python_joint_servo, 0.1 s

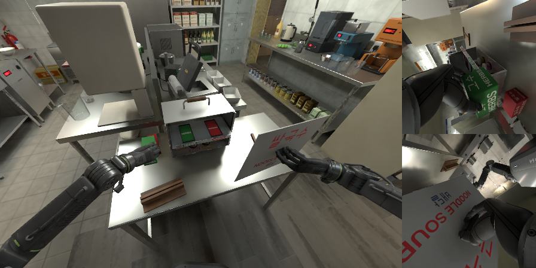R joints 9 78 -33 100 2 53 -29, 479 -285 262, 87 49 3, -49 87 0, 34, tips 15 20 104, 18 51 104, 0 81 105, -11 58 102, -23 60 92. L joints -3 51 -12 128 31 -40 -49, 499 241 200, 81 26 -52, -31 95 0, 50, tips 13 -8 105, 18 -71 105, 3 -70 105, -11 -65 102, -23 -66 91. Torso joints 757. Base. Camera 134 4 670, 72 4 -70, 5 -100 0
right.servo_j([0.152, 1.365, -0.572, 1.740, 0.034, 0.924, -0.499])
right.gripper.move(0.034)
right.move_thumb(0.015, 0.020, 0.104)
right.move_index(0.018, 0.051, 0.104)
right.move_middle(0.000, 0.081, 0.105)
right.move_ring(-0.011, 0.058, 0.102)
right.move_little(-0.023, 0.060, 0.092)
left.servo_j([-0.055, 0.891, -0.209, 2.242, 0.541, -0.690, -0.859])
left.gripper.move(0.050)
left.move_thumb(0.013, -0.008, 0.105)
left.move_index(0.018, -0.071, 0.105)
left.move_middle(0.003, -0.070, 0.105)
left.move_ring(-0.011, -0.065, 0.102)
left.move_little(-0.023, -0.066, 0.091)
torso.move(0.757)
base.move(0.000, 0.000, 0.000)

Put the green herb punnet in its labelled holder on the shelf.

right.servo_j([0.150, 1.364, -0.572, 1.739, 0.036, 0.926, -0.502])
right.gripper.move(0.019)
right.move_thumb(0.017, 0.052, 0.090)
right.move_index(0.017, 0.052, 0.104)
right.move_middle(0.005, 0.044, 0.096)
left.servo_j([0.109, 0.639, -0.360, 2.310, 0.327, -0.959, -0.821])
left.gripper.move(0.035)
left.move_thumb(0.012, -0.024, 0.103)
left.move_index(0.018, -0.064, 0.105)
left.move_middle(0.003, -0.062, 0.104)
left.move_ring(-0.011, -0.066, 0.102)
